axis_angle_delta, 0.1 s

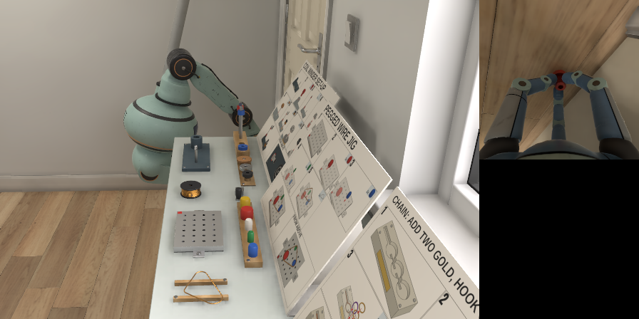R 417 115 35, 18 5 -98, 98 0 18, 13, tips 0 -12 145, 13 7 145, -15 7 147. Base. Camera 81 -2188 1357, 7 91 -40, 100 -7 2

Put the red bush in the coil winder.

position: -0.3 0.1 0.8; rotation: 1.00 0.04 0.00 1.1; gripper: 0.0; thumb: 0.0 1.0 -0.5; index: -1.4 -0.7 -0.8; middle: 1.7 -0.9 -1.0
base: 0.0 0.0 0.0
